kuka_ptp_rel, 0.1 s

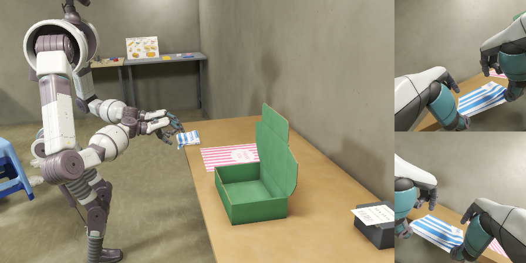R joints 17 39 -55 127 -51 -57 84, 504 -42 46, 63 17 -76, 77 1 64, 45, tips 21 13 154, 22 103 155, 8 54 93. L joints 5 36 -41 128 -52 -48 80, 499 79 41, 64 -15 -75, -76 -2 -65, 46, tips 21 -12 153, 21 -103 155, 9 -54 93. Torso joints 520. Base. Camera 432 -1623 666, 11 93 -36, 99 -14 -5

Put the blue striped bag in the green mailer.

R: PTP_REL {A1 -0.95, A2 -0.33, A3 -0.45, A4 -2.60, A5 -8.17, A6 0.78, A7 5.86}
R: GRIP(45.0)
L: PTP_REL {A1 -1.15, A2 -0.79, A3 0.14, A4 -3.04, A5 -10.24, A6 1.65, A7 8.28}
L: GRIP(45.5)
